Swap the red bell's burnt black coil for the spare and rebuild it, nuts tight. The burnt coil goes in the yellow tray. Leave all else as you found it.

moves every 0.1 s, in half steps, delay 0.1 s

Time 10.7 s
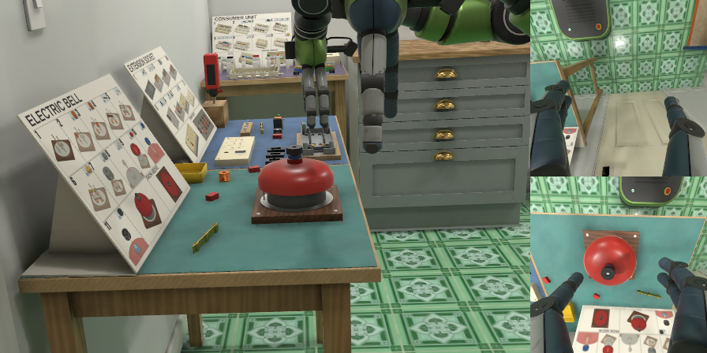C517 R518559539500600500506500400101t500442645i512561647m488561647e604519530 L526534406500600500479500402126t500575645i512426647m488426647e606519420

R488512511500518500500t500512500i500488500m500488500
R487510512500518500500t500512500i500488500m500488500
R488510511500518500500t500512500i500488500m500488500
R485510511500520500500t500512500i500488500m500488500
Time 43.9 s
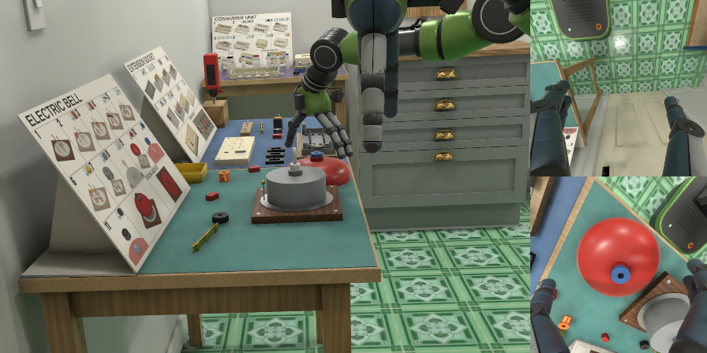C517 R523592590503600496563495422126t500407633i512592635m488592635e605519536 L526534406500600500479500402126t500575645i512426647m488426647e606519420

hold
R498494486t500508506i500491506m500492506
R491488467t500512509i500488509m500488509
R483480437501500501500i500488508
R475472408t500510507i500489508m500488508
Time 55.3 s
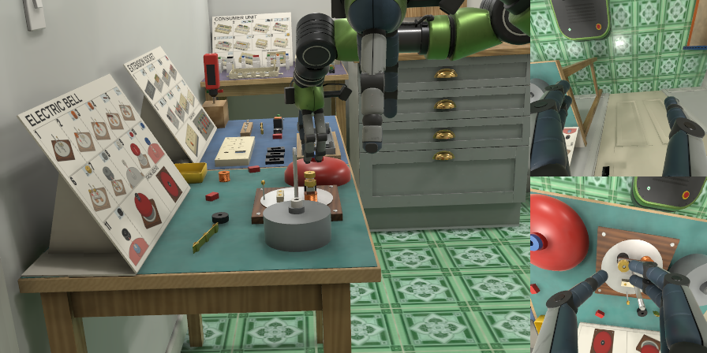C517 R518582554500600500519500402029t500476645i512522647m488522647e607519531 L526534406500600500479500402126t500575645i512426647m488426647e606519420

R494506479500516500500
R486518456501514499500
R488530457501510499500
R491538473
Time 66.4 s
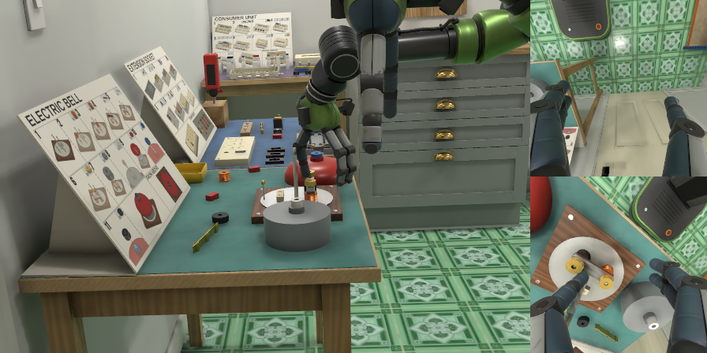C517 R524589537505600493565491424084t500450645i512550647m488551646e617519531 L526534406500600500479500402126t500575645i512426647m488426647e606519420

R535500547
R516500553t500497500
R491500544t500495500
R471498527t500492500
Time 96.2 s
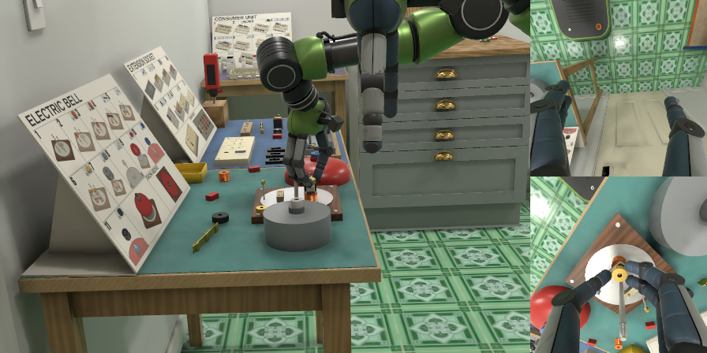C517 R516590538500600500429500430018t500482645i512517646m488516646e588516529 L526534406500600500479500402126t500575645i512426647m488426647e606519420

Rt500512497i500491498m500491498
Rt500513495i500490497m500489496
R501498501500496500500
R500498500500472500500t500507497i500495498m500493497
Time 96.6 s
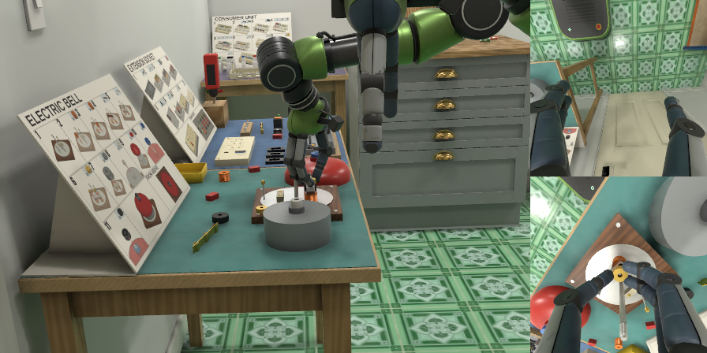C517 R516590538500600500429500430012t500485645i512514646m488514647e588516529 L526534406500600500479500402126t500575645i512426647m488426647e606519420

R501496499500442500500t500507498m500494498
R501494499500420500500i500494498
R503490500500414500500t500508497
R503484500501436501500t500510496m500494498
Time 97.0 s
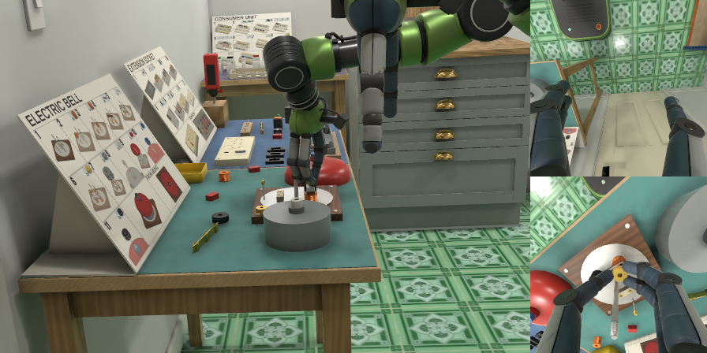C517 R516590538500600500453500412012t500484645i512514646m488513646e592517529 L526534406500600500479500402126t500575645i512426647m488426647e606519420

R503478500t500508497
R503480500t500507498m500494498
hold
R503494500
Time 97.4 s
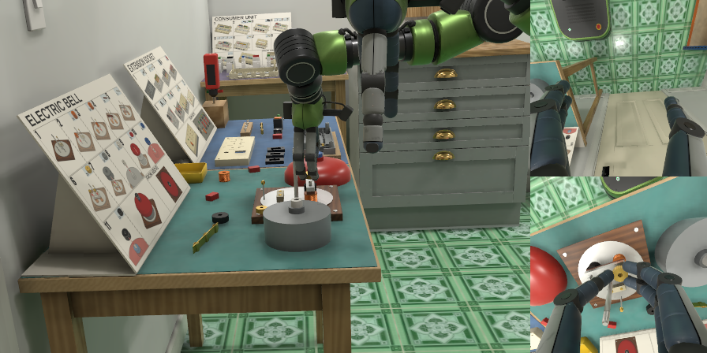C517 R516587538500600500473500404012t500485645i512514646m488513646e597518529 L526534406500600500479500402126t500575645i512426647m488426647e606519420

hold
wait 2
R504486496
R509478492500498500500
R521494475500496500500
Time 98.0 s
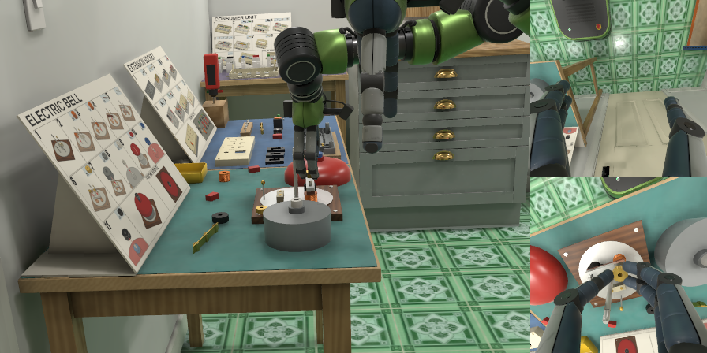C517 R517586538500600500473500404012t500485645i512514646m488513646e597518529 L526534406500600500479500402126t500575645i512426647m488426647e606519420

R536520462500494500500
R544548451500492500500
R546560450
R536560462499494499500
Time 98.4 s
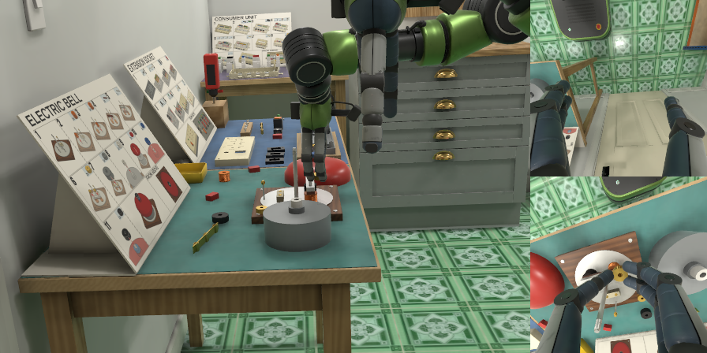C517 R521588533500600501476500403012t500485645i512514646m488513646e601518529 L526534406500600500479500402126t500575645i512426647m488426647e606519420

R522556477
R510546491t500508497
R504536496499500501500t500507497m500495498
R503522500
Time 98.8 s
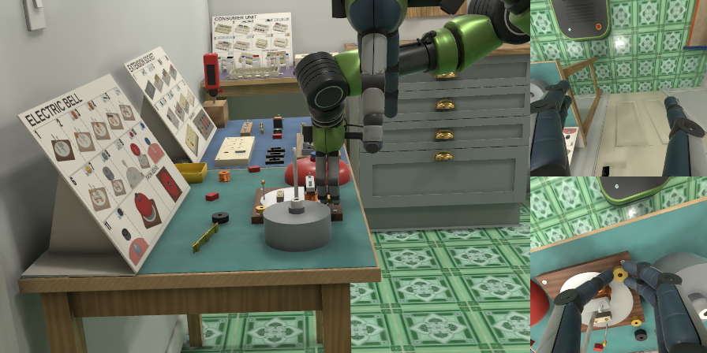C517 R525597528501600500478500402012t500485645i512514646m488513646e602519528 L526534406500600500479500402126t500575645i512426647m488426647e606519420

R503512500
hold
hold
hold
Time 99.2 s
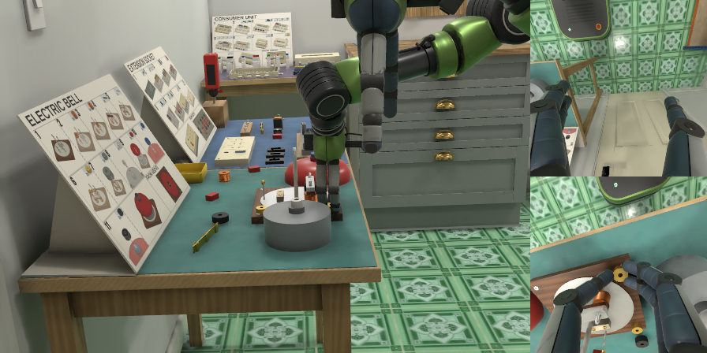C517 R525600528500600500478500402011t500485645i512514646m488513646e602519528 L526534406500600500479500402126t500575645i512426647m488426647e606519420

Ri500493498m500494498
Rt500504499i500497499m500497499
Rt500501500i500500501m500500501
Rt500498500i500502500m500502500
Rt500497500i500503500m500503500
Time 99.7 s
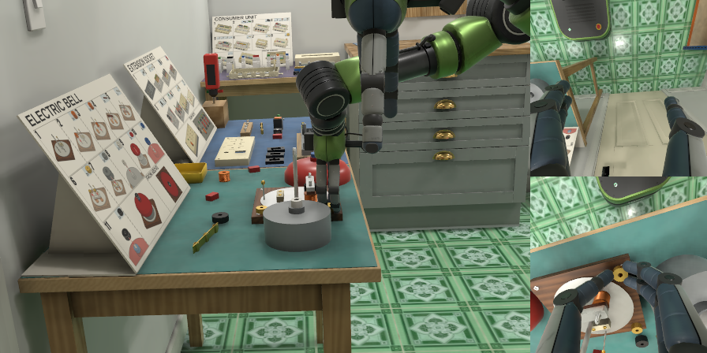C517 R525600528500600500478500402012t500485645i512514646m488514646e602519528 L526534406500600500479500402126t500575645i512426647m488426647e606519420

Rt500496500i500504500m500504500
Rt500492500i500508500m500509500
Rt500491500i500509500m500510500
Rt500491500i500509500m500510500
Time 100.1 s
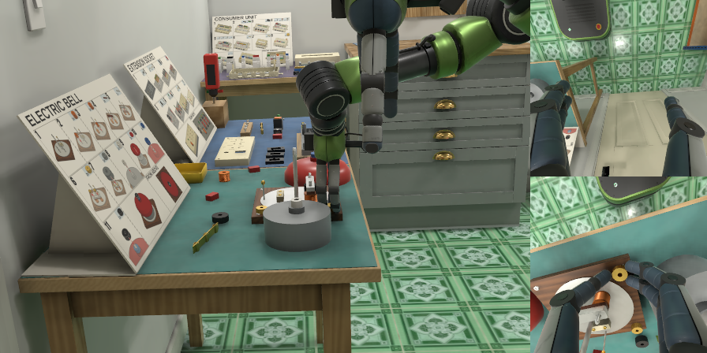C517 R525600528500600500478500402022t500480645i512519646m488518646e602519528 L526534406500600500479500402126t500575645i512426647m488426647e606519420

Rt500493501i500507501m500508501
Rt500495501i500502500
R501494501t500501500i500498500m500499500
R501486501t500511497i500490497m500490497
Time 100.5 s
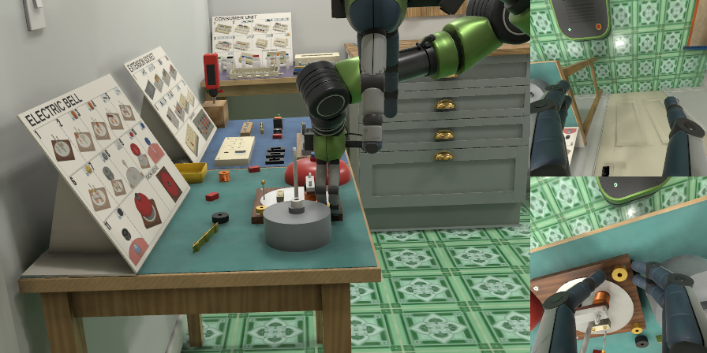C517 R525600528500600500478500402036t500473645i512526646m488527647e602519528 L526534406500600500479500402126t500575645i512426647m488426647e606519420

R501472501t500522493i500483495m500481495
R503456500t500524490i500481493m500480493
R501450499t500493503i500506502m500505502
R501452499
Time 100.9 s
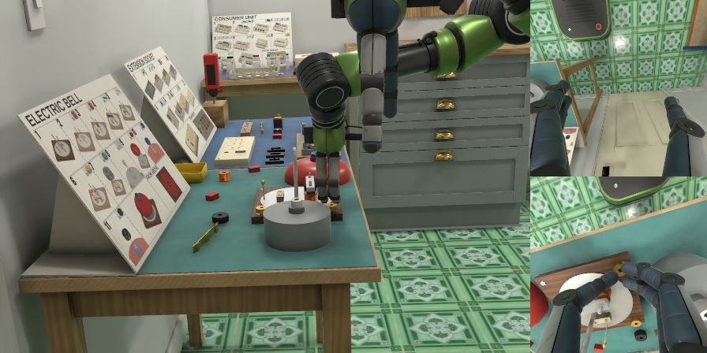C517 R525596528500600500478500402000t500494638i512509641m488509641e603519528 L526534406500600500479500402126t500575645i512426647m488426647e606519420

R500466500i500514505
hold
R501492501
hold
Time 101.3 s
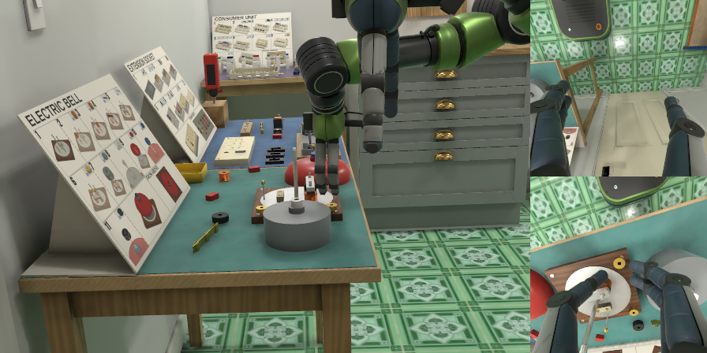C517 R525591528500600500478500402030t500476645i512523646m488523646e604519529 L526534406500600500479500402126t500575645i512426647m488426647e606519420

hold
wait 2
R498496510500494500500t500495500i500504500m500505500
R493492522500488500500t500487500i500513500m500513500
R485488543500478500500t500479500i500521500m500521500
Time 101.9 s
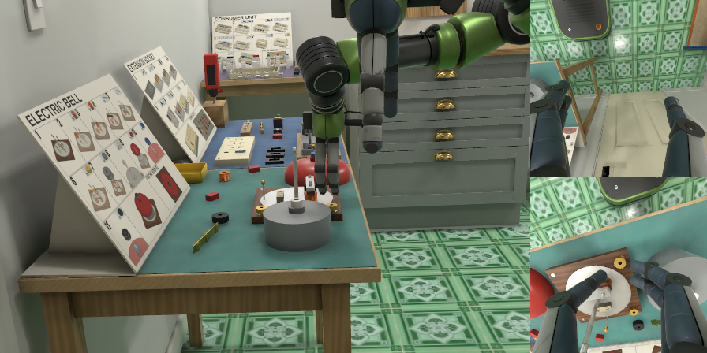C517 R525590528500600500479500402032t500475645i512524646m488524646e605519529 L526534406500600500479500402126t500575645i512426647m488426647e606519420

R476484560499470501500t500477500i500524500m500524500
R473480571499464501500t500483500
R470484574499462501500m500510500
R478504561500468500500
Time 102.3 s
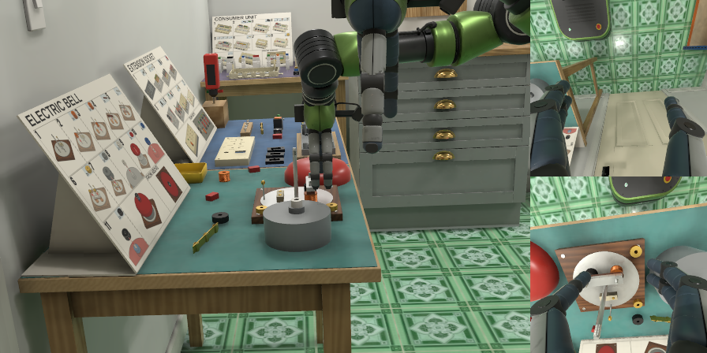C517 R522588536500600499493499400078t500452646i512547647m488547647e605519530 L526534406500600500479500402126t500575645i512426647m488426647e606519420

R484526545500476500500
R493540525
R497540511
R500526503
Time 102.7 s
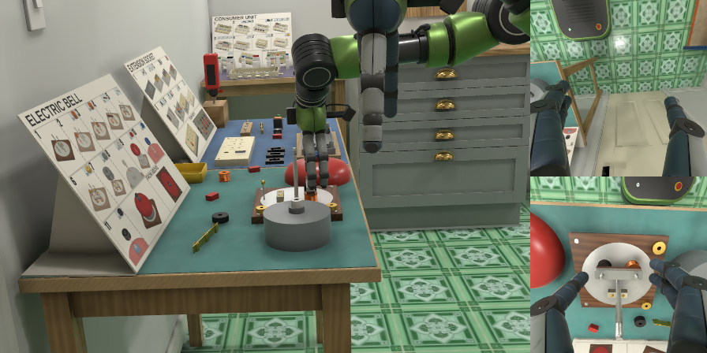C517 R518592545501600498509498400085t500448646i512550647m488551647e604519530 L526534406500600500479500402126t500575645i512426647m488426647e606519420

hold
hold
R503500500
hold
hold
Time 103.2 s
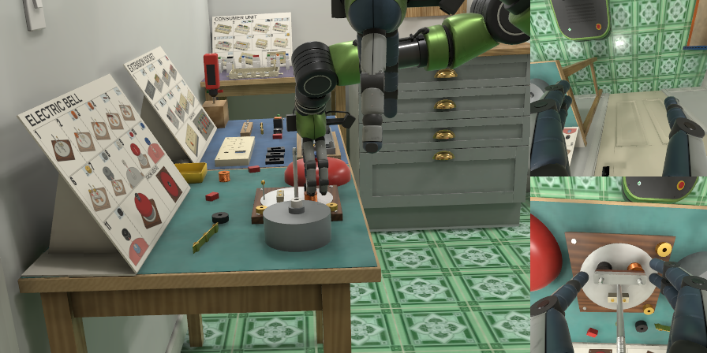C517 R518594545500600498509498400085t500448646i512551647m488551647e604519530 L526534406500600500479500402126t500575645i512426647m488426647e606519420

hold
Rt500504500i500496500m500496500
Rt500511500i500488500m500488500
Rt500501500i500499500m500500499
Rt500504500i500496500m500497500
Rt500507499i500495500m500495500
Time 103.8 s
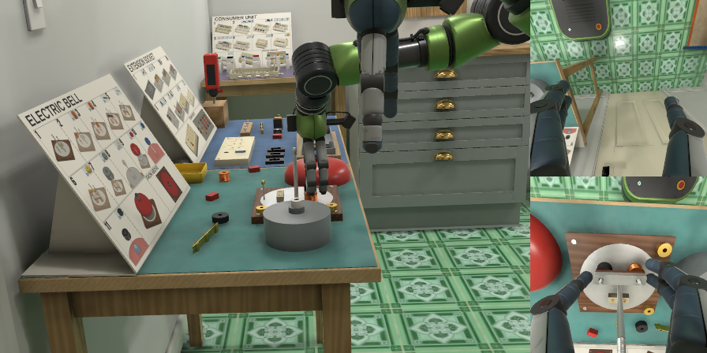C517 R518594545500600498509498400072t500455646i512544647m488545647e604519530 L526534406500600500479500402126t500575645i512426647m488426647e606519420

Rt500517498i500487499m500486499
Ri500488499
Rt500515498i500489499m500484499
R500496500i500492499m500482498
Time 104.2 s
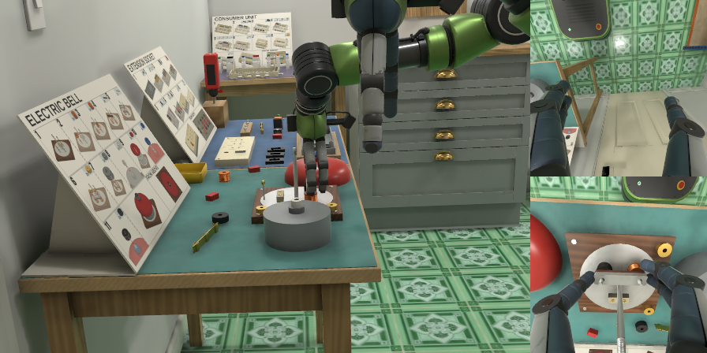C517 R518594545500600498509498400063t500460645i512535646m488545647e604519530 L526534406500600500479500402126t500575645i512426647m488426647e606519420

R500488500t500511499i500497500m500485499
R501476499t500507499i500501500m500487499
R501460499t500505500i500505501m500489500
R503450500501498501500t500500501i500509501m500494500
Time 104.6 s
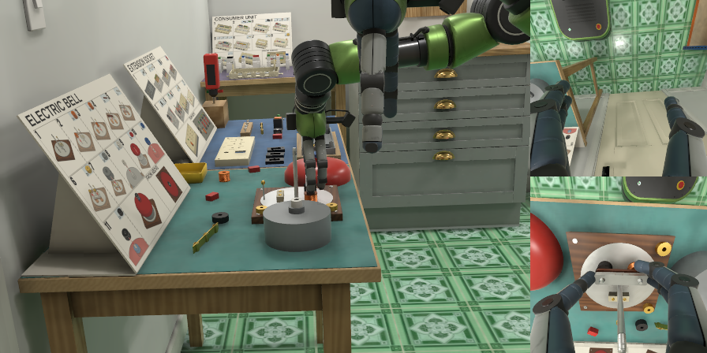C517 R518593545500600498509498400060t500460645i512530646m488545647e604519530 L526534406500600500479500402126t500575645i512426647m488426647e606519420

R505444506501492501500
R509450513500482500500t500502500i500504500m500493500
R515472525500468500500t500507499i500498500m500490499
R519496532500458500500t500513498i500493499m500486499
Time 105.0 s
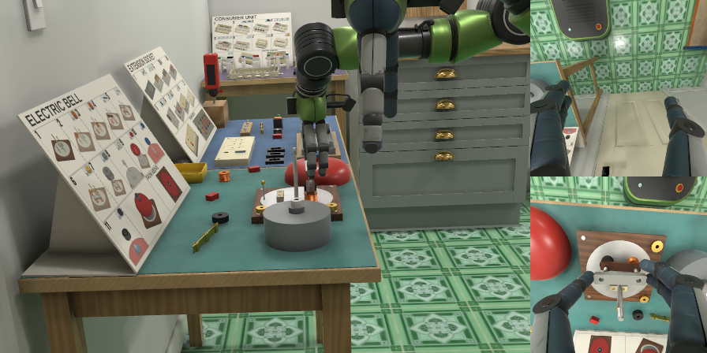C517 R518586546500600499511499401066t500458646i512537646m488545647e607519530 L526534406500600500479500402126t500575645i512426647m488426647e606519420

R521514535500452500500t500517497i500490498m500483498
R520518536500452500500i500492499
R521520535501452501500t500512499i500497500m500485499
R520520536501454501500t500507500i500503501m500487499
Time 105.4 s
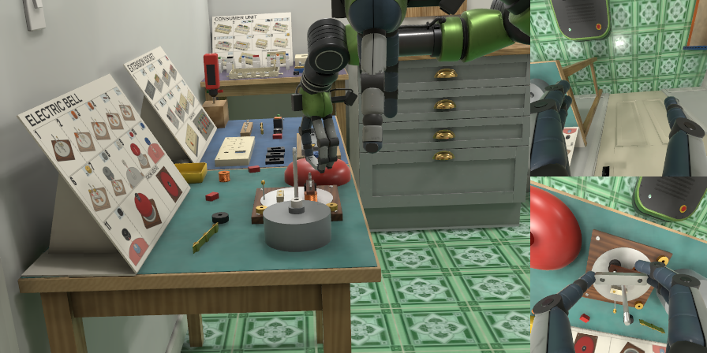C517 R521585551501600498536498407059t500461645i512529645m488546647e613519531 L526534406500600500479500402126t500575645i512426647m488426647e606519420

R521520535501452501500t500504500i500505501m500488500
R520520536501450501500t500503500i500506501m500489500
R523524536500450500500t500502500i500505501m500491500
R520530533501454501500i500504500
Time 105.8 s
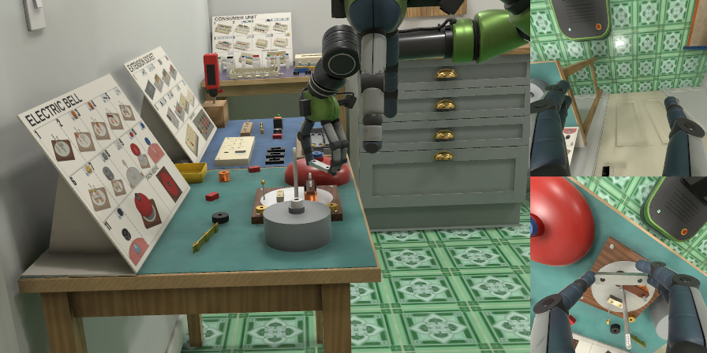C517 R524589557501600499560498420062t500460645i512532646m488545647e618519530 L526534406500600500479500402126t500575645i512426647m488426647e606519420

R516544526501466501500t500505500i500501500m500489499
R509558516500478503500t500509499i500497499m500487499
R507556507t500513498i500494499m500484498
R503546503t500514498i500494499
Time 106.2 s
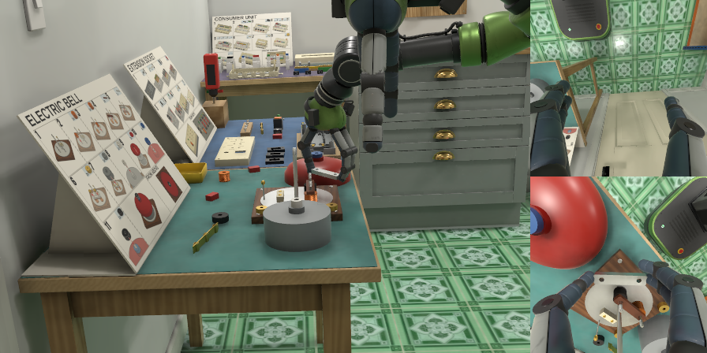C517 R526596561501600499576499435064t500458646i512535646m488544647e620519529 L526534406500600500479500402126t500575645i512426647m488426647e606519420

R503526500t500512499i500497500m500486499
Rt500508499i500501500m500488499
Rt500505500i500504501m500489500
Rt500503500i500505501m500490500
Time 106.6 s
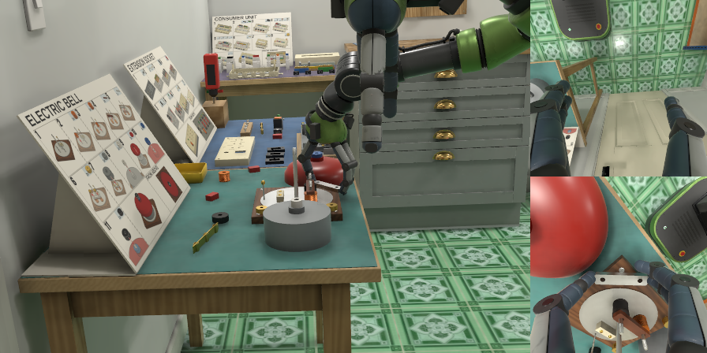C517 R526602562501600499577499436060t500460645i512530646m488546647e619519529 L526534406500600500479500402126t500575645i512426647m488426647e606519420

Rt500502500i500505501m500491500
hold
Rt500505500i500500499m500489500
Rt500509499i500497499m500487499
R501502501t500512499i500495499m500485499
hold
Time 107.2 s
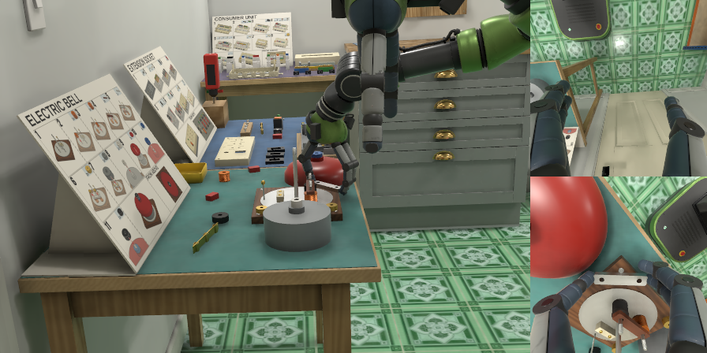C517 R527602562500600499577499436064t500459645i512534646m488545647e619519529 L526534406500600500479500402126t500575645i512426647m488426647e606519420

Rt500510499m500487499
Rt500507499i500501500m500488499
Rt500505500i500503501m500490500
Rt500503500i500504501m500491500
Ri500504501
Rt500502500i500501500m500496500
R503502500t500501500i500498499m500499500
Rt500499500i500499499m500502500
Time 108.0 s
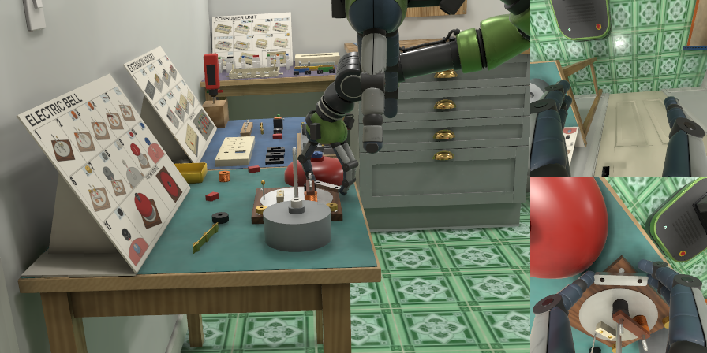C517 R527602562500600499577499436064t500459645i512535647m488546647e619519529 L526534406500600500479500402126t500575645i512426647m488426647e606519420

Rt500497500i500501500m500503500
Rt500496500i500504500m500504500
Rt500492500i500512500m500507500
Rt500491500i500516500m500507500
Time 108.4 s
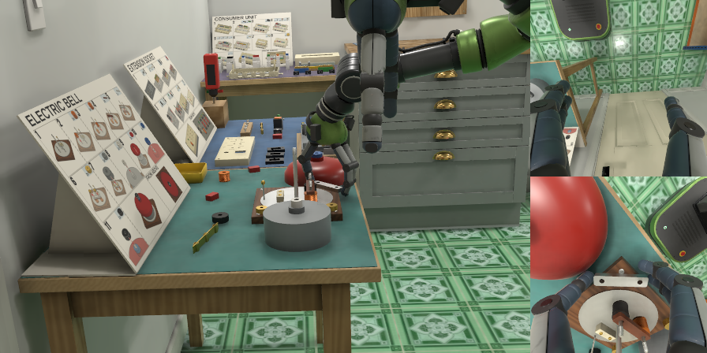C517 R527602562500600499577499436069t500456646i512536646m488549647e619519529 L526534406500600500479500402126t500575645i512426647m488426647e606519420

Rm500503500
Rm500499500
Ri500503500m500497500
R501490499
R501474499
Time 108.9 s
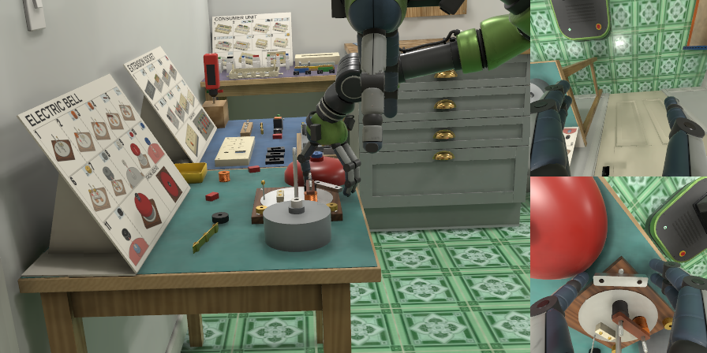C517 R527602562500600499577499436086t500449646i512550646m488553647e619519529 L526534406500600500479500402126t500575645i512426647m488426647e606519420

R500456497500504500500
R498442491500512500500
R492444483500522500500
R487458474500534500500
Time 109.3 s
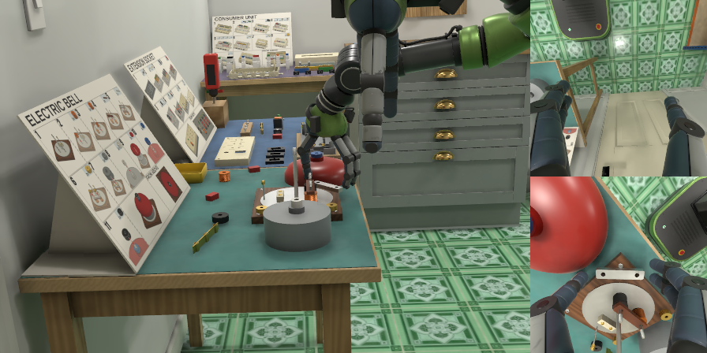C517 R527597561500600499575499434086t500448646i512550646m488551647e621519529 L526534406500600500479500402126t500575645i512426647m488426647e606519420

R484474468500542500500
R480484467500548500500
R483488467500548500500
R483490467500546500500
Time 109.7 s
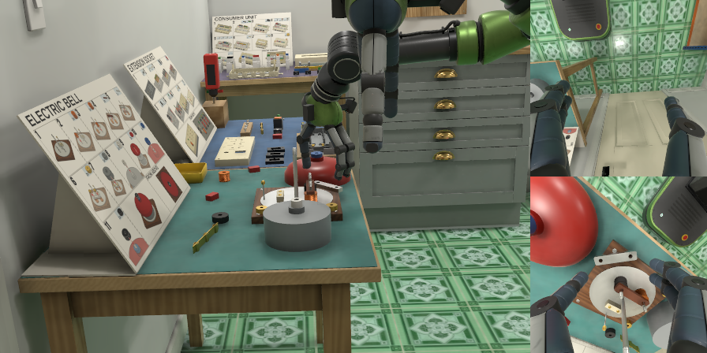C517 R525591558500600499563499422086t500448646i512550646m488551647e619519530 L526534406500600500479500402126t500575645i512426647m488426647e606519420

R483488467500546500500
R484488465499546499500
R484488465499548499500
R484488465500548500500
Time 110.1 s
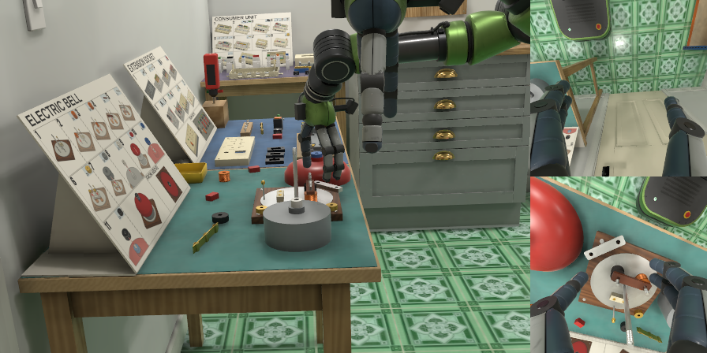C517 R522590552500600499540499409086t500448646i512550646m488551647e613519531 L526534406500600500479500402126t500575645i512426647m488426647e606519420

R484500468500542500500
R488522475500532500500
R492538486499522499500
R498546491
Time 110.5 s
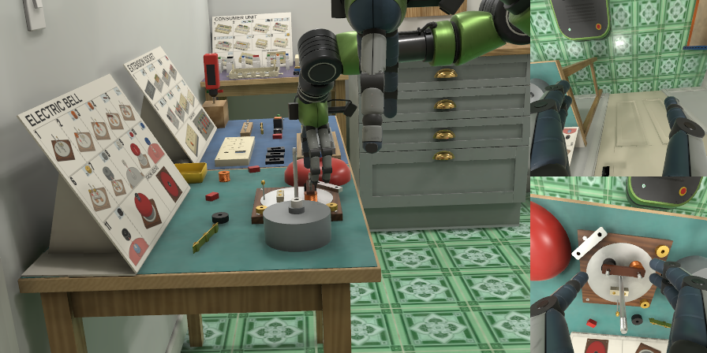C517 R518589546499600499514499401086t500448646i512550646m488551647e607519530 L526534406500600500479500402126t500575645i512426647m488426647e606519420

R500536497
R501522499
hold
hold
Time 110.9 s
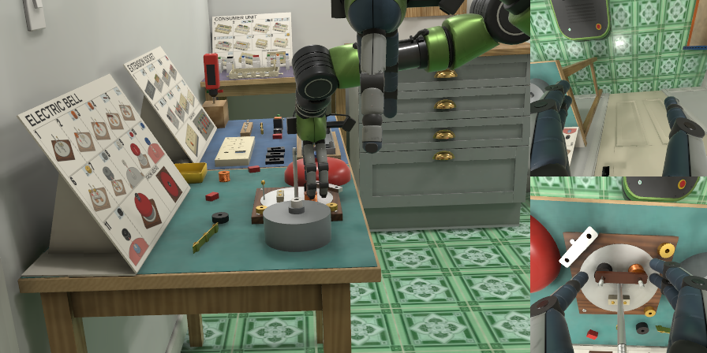C517 R518596545500600499509499400086t500448646i512550646m488551647e603519530 L526534406500600500479500402126t500575645i512426647m488426647e606519420

hold
Rt500504500i500495500m500496500
Rt500512500i500489500m500488500
Rt500501500i500498500m500499500
Rt500505500i500496500m500496500
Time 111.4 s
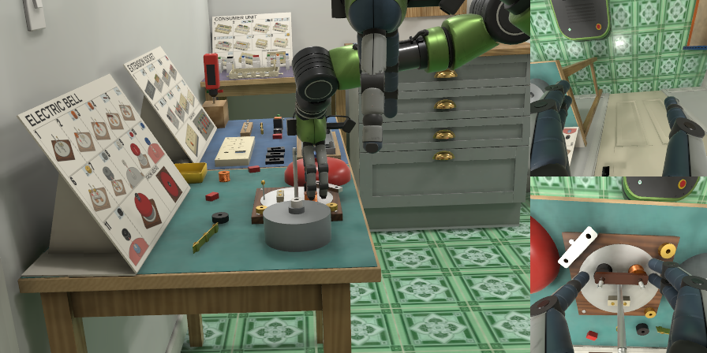C517 R518596545500600499509499400079t500451646i512547646m488548647e603519530 L526534406500600500479500402126t500575645i512426647m488426647e606519420

Rt500507500i500495500m500494500
Rt500516498i500488499m500487499
Rm500487499
Rt500515498i500489499m500484499
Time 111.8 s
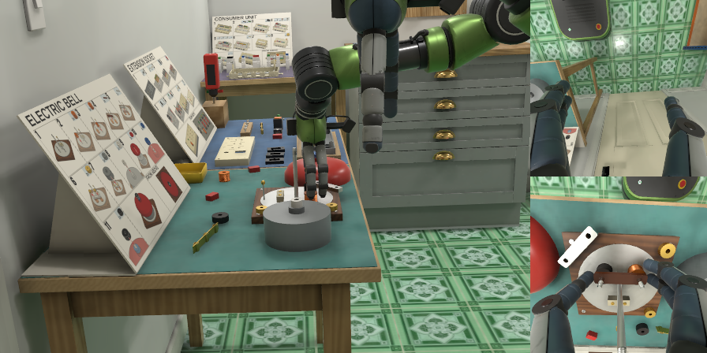C517 R518596545500600499509499400068t500458646i512540646m488546647e603519530 L526534406500600500479500402126t500575645i512426647m488426647e606519420

R503496500t500514498i500492499m500482498
R501486499i500494500
R501472499t500510499i500499500m500485499
R501456499t500506500i500503501m500488500
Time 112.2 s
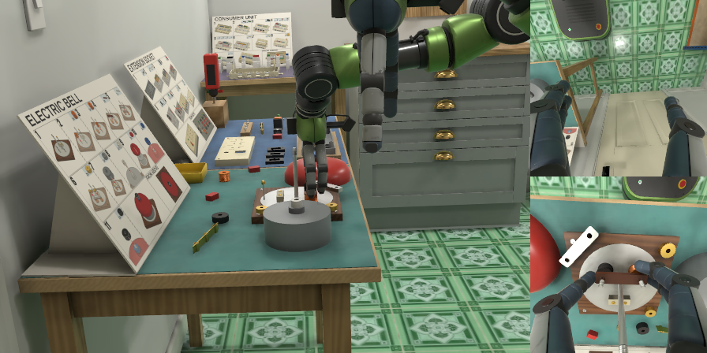C517 R518595545500600498509498400059t500461645i512529645m488545646e603519530 L526534406500600500479500402126t500575645i512426647m488426647e606519420

R503442500500498500500t500504500i500505501m500489500
R507438507500492500500t500503500i500506501m500490500
R511446515500482500500t500502500m500491500
R515468525500468500500i500503500m500492500
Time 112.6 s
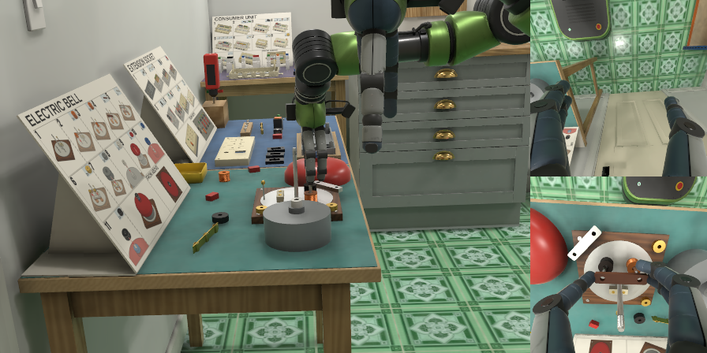C517 R518589545500600498509498400062t500460645i512532646m488545647e605519530 L526534406500600500479500402126t500575645i512426647m488426647e606519420

R517492530500458500500t500505500i500501500m500490500
R521508535503452500500t500509499i500497500m500488499
R520514536501452501500t500512499i500495500m500486499
R521516535501452501500t500513499
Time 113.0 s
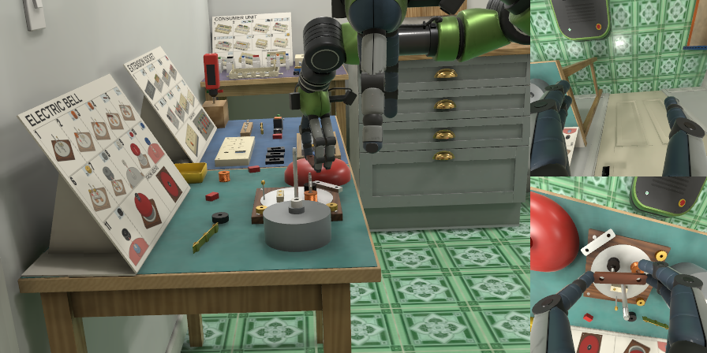C517 R520585550500600498530498405064t500458645i512535646m488544647e611519531 L526534406500600500479500402126t500575645i512426647m488426647e606519420

R518516535501454501500t500511499m500487499
R520516533501452501500t500507499i500501499m500489499
R520518536500450500500t500504500i500503500m500490500
R523520536500450500500t500503500i500504500m500491500
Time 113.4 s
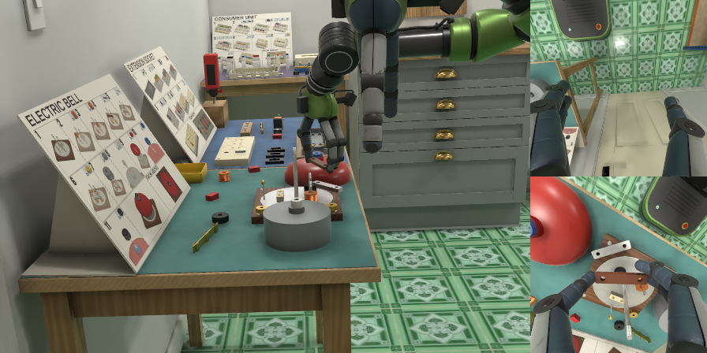C517 R523587555501600499554499416061t500460645i512531646m488546647e617519530 L526534406500600500479500402126t500575645i512426647m488426647e606519420

R518526535500454500500t500502500i500504501
R516542526501466501500t500503500
R509556516501478501500t500507499i500499500m500489499
R505556509t500510499i500496499m500487499
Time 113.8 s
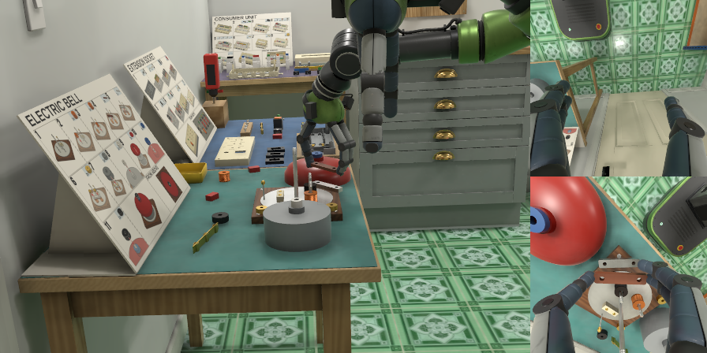C517 R526591560502600499572498431064t500459646i512534646m488545647e620519529 L526534406500600500479500402126t500575645i512426647m488426647e606519420

R503546503t500512499i500495499m500486499
R503526500t500511499
Rt500509499i500499500m500488499
Rt500505499i500502500m500489499
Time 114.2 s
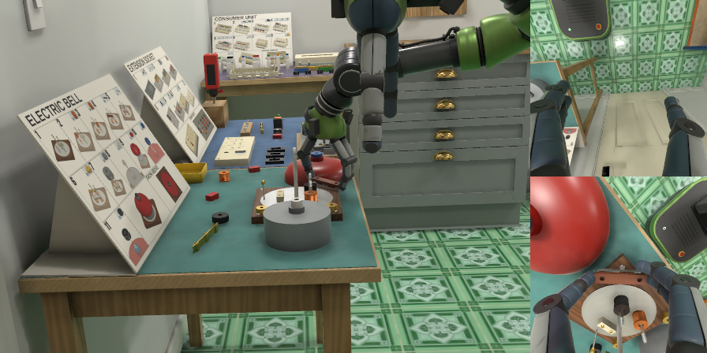C517 R526600562501600500577499436061t500460645i512531646m488545647e619519529 L526534406500600500479500402126t500575645i512426647m488426647e606519420

Rt500504500i500504501m500491500
R503502500t500503500i500505501m500492500
Rt500503500
Rt500502500i500501500m500496500
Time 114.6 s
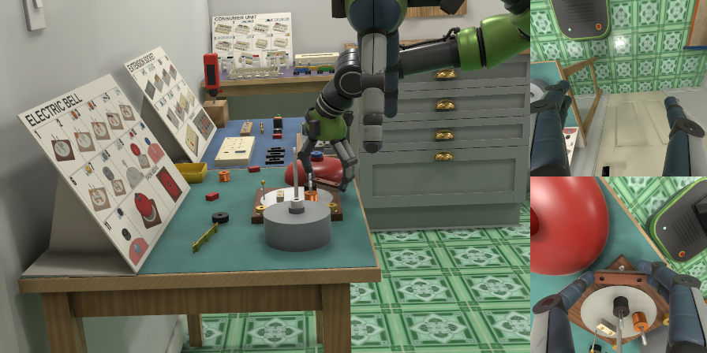C517 R526600562501600500577499436064t500459645i512534647m488545647e619519529 L526534406500600500479500402126t500575645i512426647m488426647e606519420

Rt500501500i500497499m500499500
Rt500499500i500499499m500502500
Rt500497500i500501500m500503500
Rt500496500i500504500m500504500
Rt500492500i500512500m500508500
Rt500492500i500516500
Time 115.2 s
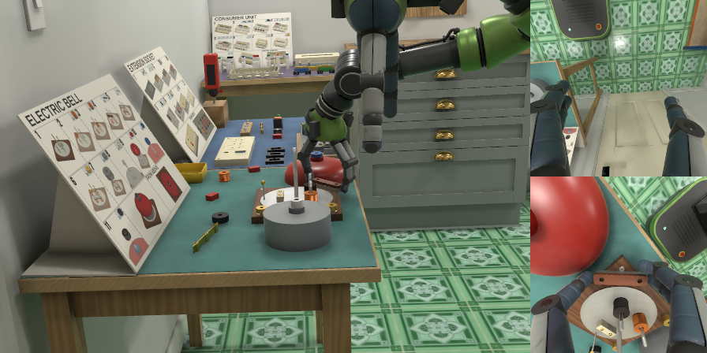C517 R526600562501600500577499436070t500455645i512536646m488548647e619519529 L526534406500600500479500402126t500575645i512426647m488426647e606519420

Rm500503500
Rm500498500
Ri500503500
R501494499m500498500
R501486499
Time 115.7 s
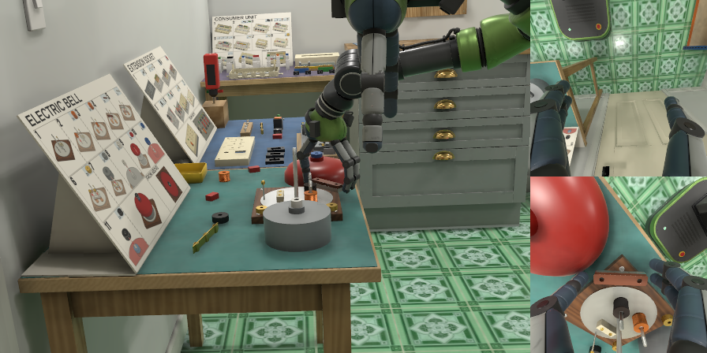C517 R526600562501600500577499436085t500448645i512550646m488552647e619519529 L526534406500600500479500402126t500575645i512426647m488426647e606519420

R501478499
R500472500
R501476501
R501484501
